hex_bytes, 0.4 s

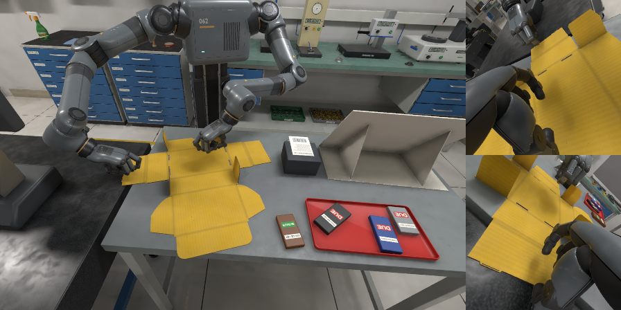R -361 564 529, 10 99 0, 99 -10 8, 28, tips 17 16 108, 27 77 109, 6 44 75, -13 40 67. L -66 522 612, -2 100 -2, 91 3 42, 28, tips 17 -16 108, 27 -77 109, 6 -44 75, -13 -41 67. Base. Camera 584, 2 66 75, 100 -3 0

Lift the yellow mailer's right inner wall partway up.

8047F5807800800800B3C8008008008008008008008008008008008007F86EB9F07AD8027FAB44800800800800800800800800800800800800800800800
